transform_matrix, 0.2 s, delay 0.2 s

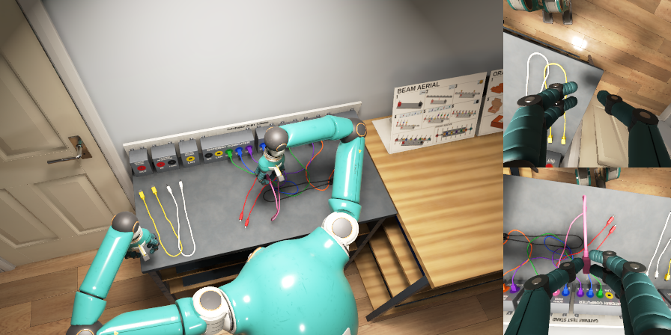R 359 -149 246, 3 2 -100, 15 99 3, 6, tips 0 -13 145, 12 10 146, -12 10 146. L 382 327 147, 1 -1 -100, 0 100 -1, 27, tips 0 23 146, 12 -21 147, -12 -21 147. Base. Camera -161 270 1384, 44 -29 -85, -53 -85 2
right matrix: -0.988 0.152 0.034 0.359 0.153 0.988 0.023 -0.149 -0.030 0.028 -0.999 0.246; gripper: 0.006; thumb: 0.000 -0.013 0.145; index: 0.012 0.010 0.146; middle: -0.012 0.010 0.146
left matrix: -1.000 0.002 0.006 0.382 0.001 1.000 -0.010 0.327 -0.006 -0.010 -1.000 0.147; gripper: 0.027; thumb: 0.000 0.023 0.146; index: 0.012 -0.021 0.147; middle: -0.012 -0.021 0.147
base: 0.000 0.000 0.000

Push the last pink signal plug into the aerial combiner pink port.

right matrix: -0.984 0.178 0.029 0.360 0.178 0.984 0.012 -0.260 -0.026 0.017 -1.000 0.242; gripper: 0.000; thumb: 0.000 0.001 0.139; index: 0.012 -0.002 0.141; middle: -0.012 -0.001 0.142
left matrix: -1.000 0.002 0.006 0.381 0.002 1.000 -0.009 0.327 -0.006 -0.009 -1.000 0.147
